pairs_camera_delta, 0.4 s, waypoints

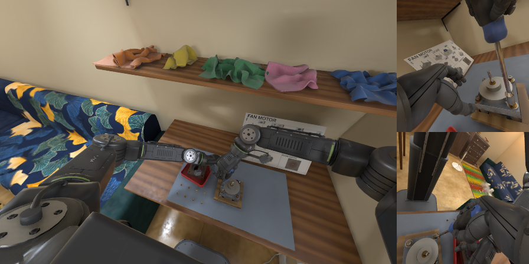R 113 177 531, 6 71 70, -88 37 -30, 22, tips 13 20 104, 20 54 106, 5 55 105, -9 36 47, -18 35 43. L 113 195 667, 42 76 50, -87 49 -1, 49, tips 13 -8 104, 20 -70 106, 5 -70 105, -8 -34 55, -18 -33 50. Base. Camera 751, 0 -70 -71

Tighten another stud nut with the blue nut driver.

R: position x=+0 y=+4 z=+3 rotation rx=-0.1 ry=+5.3 rz=+5.4 grip=-16 thumb thumb_x=+2 thumb_y=+10 thumb_z=-2 index index_x=-1 index_y=-7 index_z=-2 middle middle_x=-1 middle_y=-4 middle_z=-1 ring ring_x=+0 ring_y=+0 ring_z=+0 little little_x=+0 little_y=+0 little_z=+0 | L: position x=+1 y=+0 z=+0 rotation rx=+0.2 ry=+0.3 rz=+0.2 grip=+1 thumb thumb_x=+0 thumb_y=+0 thumb_z=+0 index index_x=+0 index_y=+0 index_z=+0 middle middle_x=+0 middle_y=+0 middle_z=+0 ring ring_x=+0 ring_y=+0 ring_z=+0 little little_x=+0 little_y=+0 little_z=+0 | base forward=+0 left=+0 turn_left=+0.0
